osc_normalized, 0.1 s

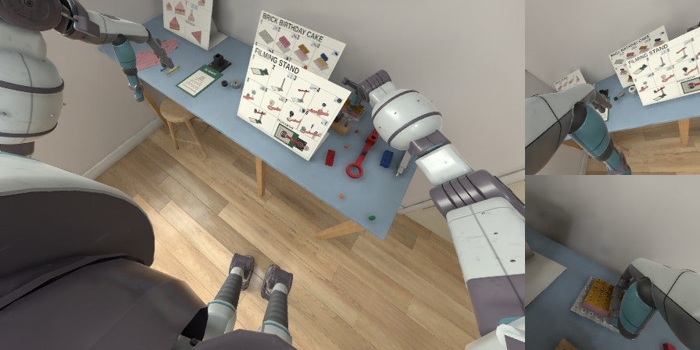R 921 -193 28, 6 8 -99, 93 -36 2, 0, tips 25 50 127, 28 68 130, 8 54 89. L 489 449 345, 0 0 -100, -100 0 0, 119, tips 21 14 152, 30 -130 154, 6 -130 154. Base. Camera 156 19 681, 39 13 -91, 31 -95 0

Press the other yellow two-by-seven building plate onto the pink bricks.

[0.002, -0.002, 0.028, 0.000, 0.000, 0.000, 0.99, 0.000, 0.000, 0.000, 0.000, 0.000, 0.000, 0.000, 0.000, -0.008, 0.000, 0.000, 0.000, 0.000, 0.000, 0.000, -1.00, 0.000, 0.000, 0.000, 0.000, 0.000, 0.000, 0.000, 0.000, 0.000, 0.000, 0.000, 0.000]
